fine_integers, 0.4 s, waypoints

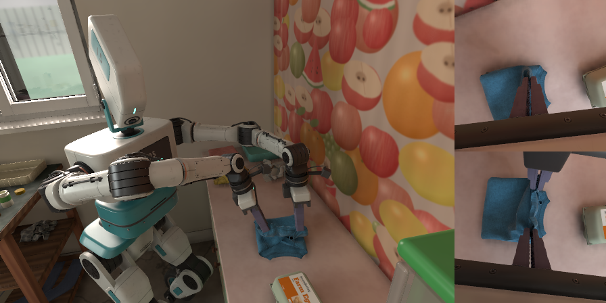R 505 99 98, 32 18 -93, 48 -88 0, 4. L 604 154 95, 8 1 -100, 48 -88 3, 4. Base. Camera 777 -532 701, -48 77 -43, 86 50 -8
50484,9900,9821,-29022,-7474,-5442,438,60403,15391,9468,30324,7762,1260,418,0,0,0

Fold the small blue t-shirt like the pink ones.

51358,8576,6432,-28760,-7238,-3927,0,61217,14064,6183,31183,7935,252,623,0,2,-5
